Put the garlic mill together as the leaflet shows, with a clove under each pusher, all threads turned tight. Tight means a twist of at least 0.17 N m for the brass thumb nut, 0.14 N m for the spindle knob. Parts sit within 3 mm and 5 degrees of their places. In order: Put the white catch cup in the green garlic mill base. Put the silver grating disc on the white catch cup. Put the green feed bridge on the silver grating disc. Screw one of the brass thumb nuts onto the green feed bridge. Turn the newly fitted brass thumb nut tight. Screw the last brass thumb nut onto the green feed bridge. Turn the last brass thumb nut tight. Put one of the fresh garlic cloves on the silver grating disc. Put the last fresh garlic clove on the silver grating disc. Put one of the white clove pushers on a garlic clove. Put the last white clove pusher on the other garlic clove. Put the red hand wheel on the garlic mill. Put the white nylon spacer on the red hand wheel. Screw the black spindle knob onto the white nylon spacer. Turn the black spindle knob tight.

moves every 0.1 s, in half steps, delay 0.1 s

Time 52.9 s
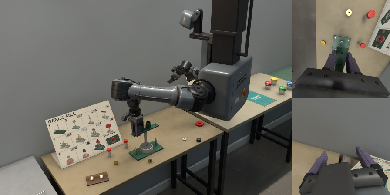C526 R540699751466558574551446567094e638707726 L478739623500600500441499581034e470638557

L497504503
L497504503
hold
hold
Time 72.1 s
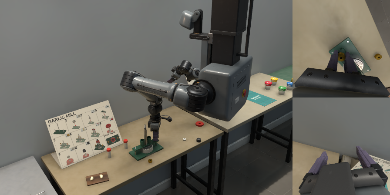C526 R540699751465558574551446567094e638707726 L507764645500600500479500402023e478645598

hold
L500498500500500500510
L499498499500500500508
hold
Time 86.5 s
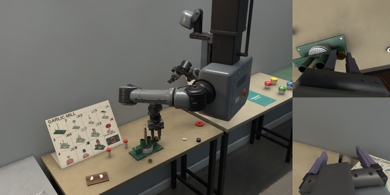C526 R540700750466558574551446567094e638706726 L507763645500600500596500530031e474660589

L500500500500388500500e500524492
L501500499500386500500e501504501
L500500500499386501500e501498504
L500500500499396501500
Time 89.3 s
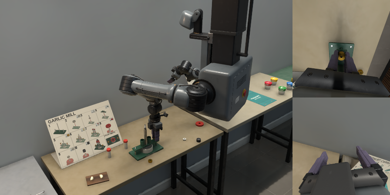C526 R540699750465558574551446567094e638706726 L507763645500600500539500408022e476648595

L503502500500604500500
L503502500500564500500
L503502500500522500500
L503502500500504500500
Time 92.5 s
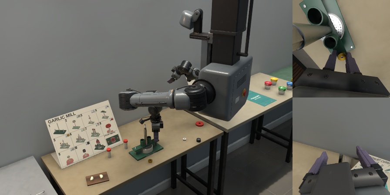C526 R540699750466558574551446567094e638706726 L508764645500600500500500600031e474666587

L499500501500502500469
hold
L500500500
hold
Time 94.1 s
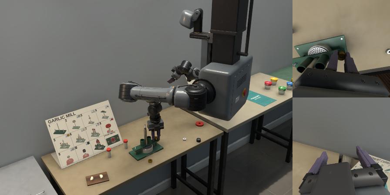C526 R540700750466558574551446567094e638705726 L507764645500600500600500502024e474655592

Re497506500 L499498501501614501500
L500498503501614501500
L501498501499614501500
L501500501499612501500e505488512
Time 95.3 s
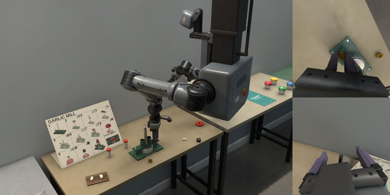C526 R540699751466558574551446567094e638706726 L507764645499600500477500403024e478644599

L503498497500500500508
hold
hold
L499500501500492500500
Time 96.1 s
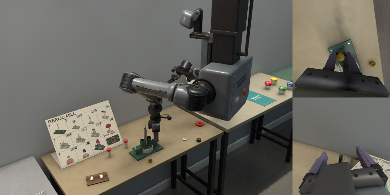C526 R540700750466558574551446567094e638706726 L507764645500600500514500401032e477646597

L499500501500388500500
L500500500500388500500e492528485
L500500500500388500500
L500500500500386500500
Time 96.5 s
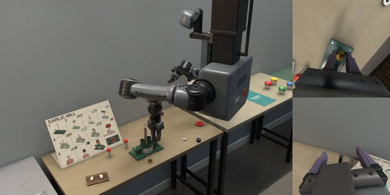C526 R540700750466558574551446567094e638706726 L507764645501600500584500446032e475653593

L500500500500386500500
L500500500500388500500e499522493
L500500500500388500500
L500500500499386499500
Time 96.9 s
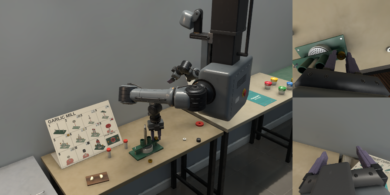C526 R540700750466558574551446567094e638706726 L507763645500600501596500529032e474659589

L500500500499386499500
L500500500499388501500
L500500500499388501500e500518494
L500500500500394500500e500494503
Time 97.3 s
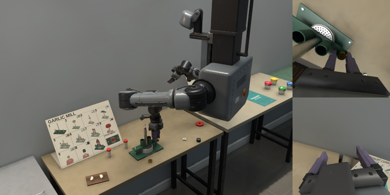C526 R540699750466558574551446567094e638706726 L507763645500600500529500596032e474666587

L500500500500436500500
L500500500500478500500
hold
hold
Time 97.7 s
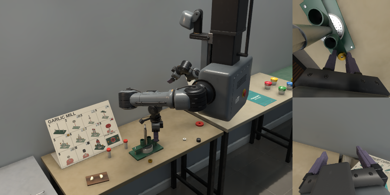C526 R540699750466558574551446567094e638706726 L507763645500600500500500600032e474665587

L500500500500502500469
hold
L500500500500500500500
hold
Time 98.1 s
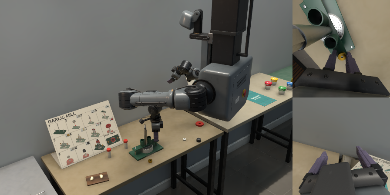C526 R540699750465558574551446567094e638706726 L507763645500600500501500600032e474665587

hold
hold
L500500497500506500500
L499500499500536500500
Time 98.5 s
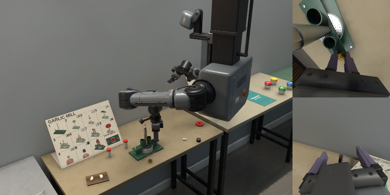C526 R540699751466558574551446567094e638706726 L507763645500600501501499600024e474665587

L499502499499570501500e501480510
L497502500499594501500
L497502500499608501500
L497502500500612500500
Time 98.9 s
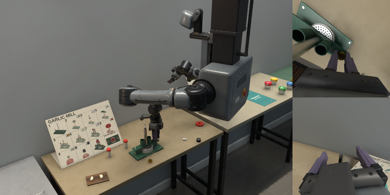C526 R540700750466558574551446567094e638706726 L507763645500600500555500583024e474661589

L499502501500612500500e505472517
L499502501500614500500
L499502501500614500500
L499502501500612500500
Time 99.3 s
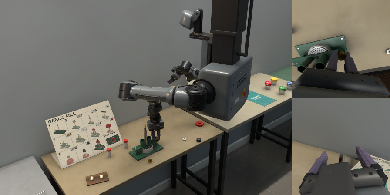C526 R540700750466558574551446567094e638706726 L507763645500600500599500512024e474655592

L501502501500612500500e510468523
Re497502500 L501502501500614500500
L501502501500614500500e506482513
Re496508498 L501502501500614500500e503494506
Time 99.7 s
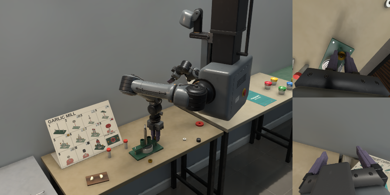C526 R540700750466558574551446567094e638705726 L507764645500600500573500432024e476649596

L503502500500614500500e500506500
L503502500500612500500
L503502500500604500500
L503502500500566500500
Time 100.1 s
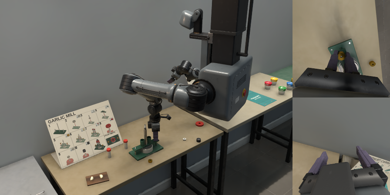C526 R540699750465558574551446567094e638706726 L507764645500600500497500400024e477647596

hold
L503502497500504500500
hold
hold
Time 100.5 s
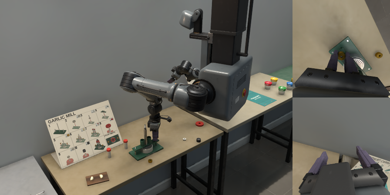C526 R540699751465558574551446567094e638706726 L507764645500600500477500403024e477645598

L501500499500500500500
hold
hold
hold
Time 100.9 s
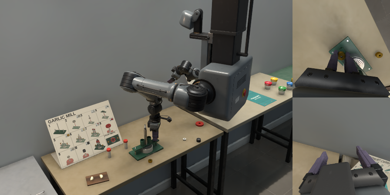C526 R540699751466558574551446567094e638706726 L507764645500600500477500403024e477645598

L500500500500500500500
hold
hold
hold
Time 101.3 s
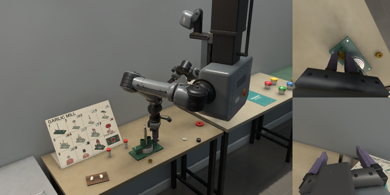C526 R540699750466558574551446567094e638706726 L507764645500600500476500403024e477645598

L500500500500500500510
L500500500500500500507
hold
hold
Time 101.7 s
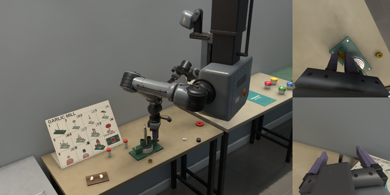C526 R540699750466558574551446567094e638706726 L507764645500600500476500403029e477645598

hold
L501502499500476500500
L506502497501440499500
L506502497501414499500
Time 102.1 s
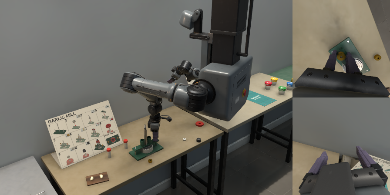C526 R540699751466558574551446567094e638706726 L507764645500600500498500400031e477647596

L503502497499400499500
L500500500499396499500
L500500500500396500500
L499502499500396500500
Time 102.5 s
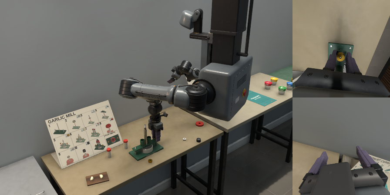C526 R540699751466558574551446567094e638706726 L508764645501600500561500421031e475652593

L500502500500396500500e498522491
L500500500499394501500
L500500500499394501500
L500500500500396500500
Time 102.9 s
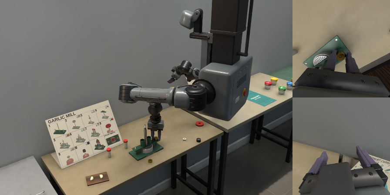C526 R540699750466558574551446567094e638706726 L507764645500600500599500490031e474658591

L500500500500396500500
L500500500500394500500
L500500500500394500500e499520490
L500500500500396500500
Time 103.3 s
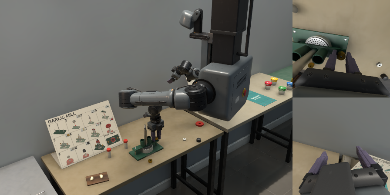C526 R540699750466558574551446567094e638706726 L508764645500600500576500565031e474664587

L500500500500396500500e500500500
L500500500499422499500
L500500500500466500500e500494503
hold
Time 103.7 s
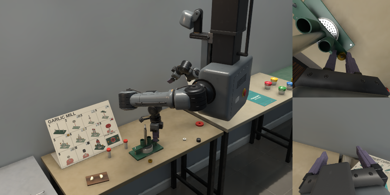C526 R540699750465558574551446567094e638706726 L507764645501600500522500598031e474665587

hold
L500500500500502500469
hold
hold
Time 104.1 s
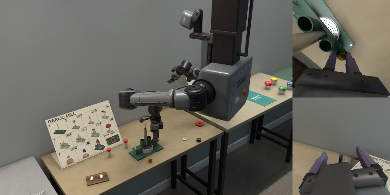C526 R540699750466558574551446567094e638706726 L507764645500600500521499598031e474665587

hold
hold
L499500499497522500500
L497500500497556500500
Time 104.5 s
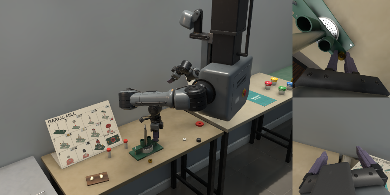C526 R540699751466558574551446567094e638706726 L508764645500600501524499597024e474665587

L497498500500584500500
L497498500500600500500
L499498501500608500500e502470514
L499498501500610500500
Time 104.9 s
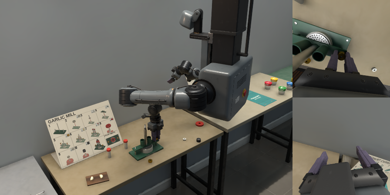C526 R540700750466558574551446567094e638706726 L507764645500600500578500562024e474662589

L500498503500608500500
L500498503501608499500
L500498503501608499500e506468516
L501498504501608499500
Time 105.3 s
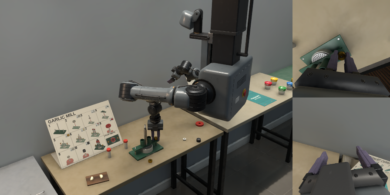C526 R540700750466558574551446567094e638706726 L507764645500600499599500484024e474656592

L503498503501598499500
L503498503501578499500
L503498503501552499500
hold
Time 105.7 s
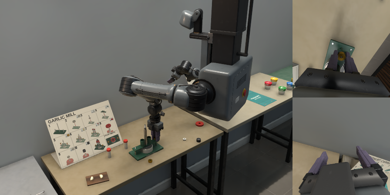C526 R540699750466558574551446567094e638706726 L507764645500600500568500427024e476650595

L501498499500506500500
hold
hold
L500498500499520499500
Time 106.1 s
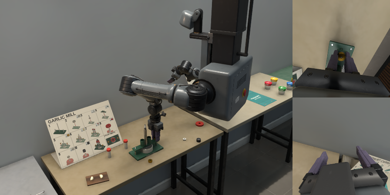C526 R540699751466558574551446567094e638706726 L507764645500600500564500423024e476649595

L500498500499550499500
L500500500500548500500
L500500500500522500500e500500500
hold
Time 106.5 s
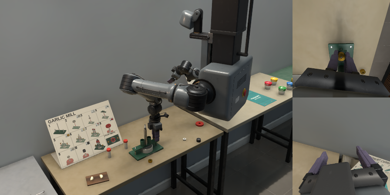C526 R540699750466558574551446567094e638706726 L507764645500600500541500409023e477647597

hold
L501500499500506500500
L501500499500532500500
L501500499500554500500
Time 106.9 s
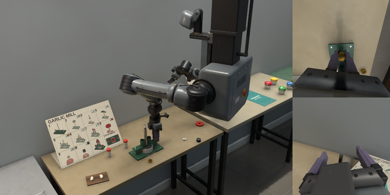C526 R540699751465558574551446567094e638706726 L507764645500600500536500407022e476648596

L500500500500542500500
hold
hold
hold
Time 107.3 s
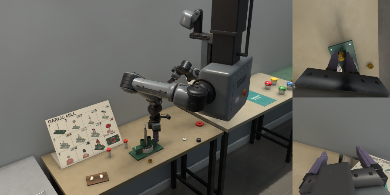C526 R540699750466558574551446567094e638706726 L507764645500600500515500401022e477646597

L500500500500534500500
L500500500500560500500
L500500500500544500500
L501500499500518500500
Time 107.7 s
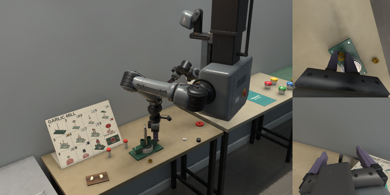C526 R540699750466558574551446567094e638706726 L507764645500600500490500401024e478645598

hold
hold
L501500499500502500522
hold
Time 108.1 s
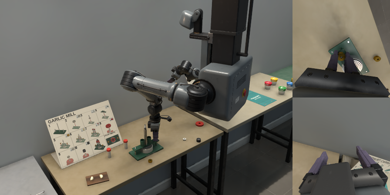C526 R540699751466558574551446567094e638706726 L507764645500600500486500401024e478644599

hold
hold
hold
hold
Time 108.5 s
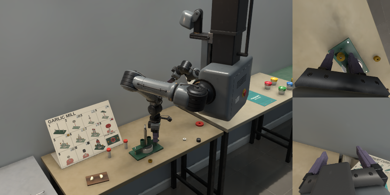C526 R540699750466558574551446567094e638706726 L507764645500600500486500401046e478644599

hold
hold
L500488500
L500466500
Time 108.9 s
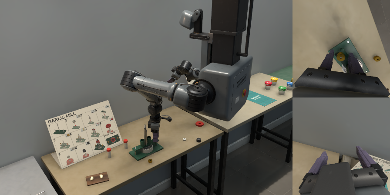C526 R540699750466558574551446567094e638706726 L507764645500600500486500401046e478644599

L499440499500498500500
L502416493499492499500
L505416482499480499500
L507436469500466500500
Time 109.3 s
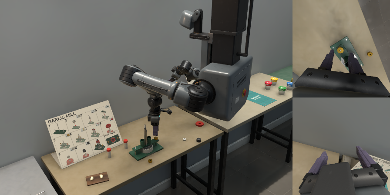C526 R540699751465558574551446567094e638706726 L508749644501600500490500400046e478635595

L512462457499452501500
L516482448499444501500
L519494440500434500500e487500458
L521498430500420500500e486504454
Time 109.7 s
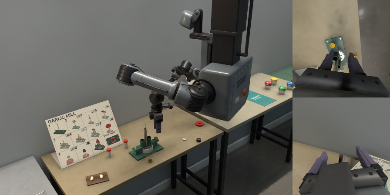C526 R540699751465558574551446567094e638706726 L510741634500600500528500404046e475630585

L518502427499414499500e485510447
L515506433499414499500e487514453
L509508447500422500500
L502508463500434500500
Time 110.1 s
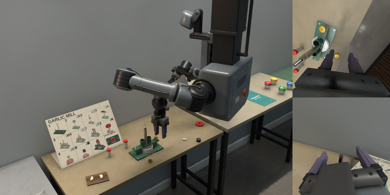C526 R540699750465558574551446567094e638706726 L514742619500600500580500440046e472632574

L499510474500444500500
L495510480499450501500
L494510484499454501500
L494512487500454500500
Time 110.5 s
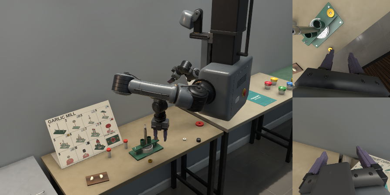C526 R540700750466558574551446567094e638706726 L514744613500600500598500479046e471636568

L491514490500452500500e493532474
L485516492500448500500e493536471
L482520492500438500500e496528474
L478524490500424500500e498526477
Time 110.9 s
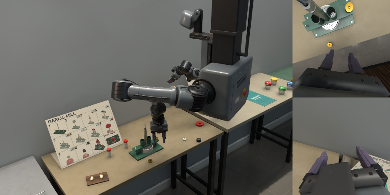C526 R540699750465558574551446567094e638706726 L511747611500600500598500518046e469642563

L474528491500414500500e497522473
L472530490500410500500
L472530490500410500500
L474528489500410500500
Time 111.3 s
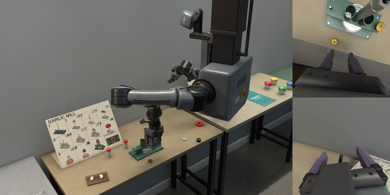C526 R540699750465558574551446567094e638706726 L505754609500600500567500575046e469647557

L474528489499410501500
L475528490499412501500e499520484
L478526493500422500500e500516482
L481520493500438500500e501514483
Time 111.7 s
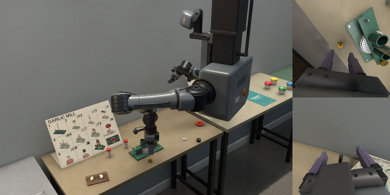C526 R540700750466558574551446567094e638706726 L500760607500600499505501600046e469653552

L486518494500454500500e501510489
L492522497501472501500
L496520498500484500500
L500510500
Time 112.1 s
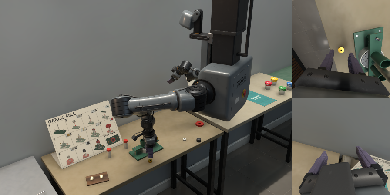C526 R540699750466558574551446567094e638706726 L497765605500600500474500597046e469656549

hold
L500502500
hold
L500500500
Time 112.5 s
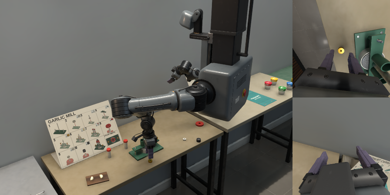C526 R540699750466558574551446567094e638706726 L497766606501600500473500596046e469657550

hold
hold
hold
L501516501
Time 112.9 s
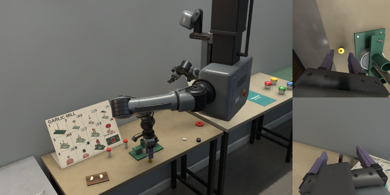C526 R540699750466558574551446567094e638706726 L497765606501600500473500596046e469657550

L503532500501498501500
L504542499
L503544500
L500536500
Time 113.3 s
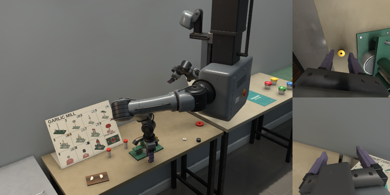C526 R540700750466558574551446567094e638706726 L497774606500600500472500596046e470662551

L500524500
L500512500
hold
hold
